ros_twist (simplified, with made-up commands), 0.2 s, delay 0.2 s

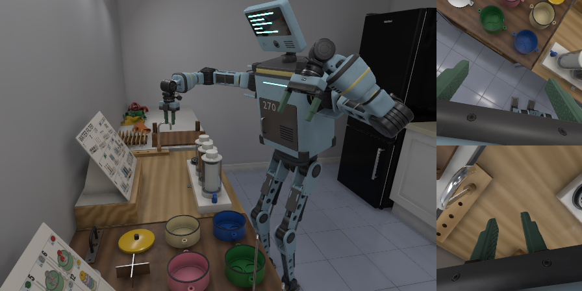R 466 -481 230, 1 0 -100, -57 82 -1, 33. L 396 392 453, 44 -1 -90, 0 -100 1, 110. Base. Camera 1079 1010 654, -51 -79 -33, -85 53 1

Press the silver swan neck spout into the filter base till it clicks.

right_twist: {linear: {x: 0.028, y: -0.081, z: 0.038}, angular: {x: 0.01, y: 0.00, z: -0.73}}
right_gripper: {position: 0.033}
left_twist: {linear: {x: 0.000, y: 0.000, z: 0.000}, angular: {x: 0.00, y: 0.00, z: 0.00}}
left_gripper: {position: 0.110}
cmd_vel: {linear: {x: 0.000, y: 0.000}, angular: {z: 0.00}}
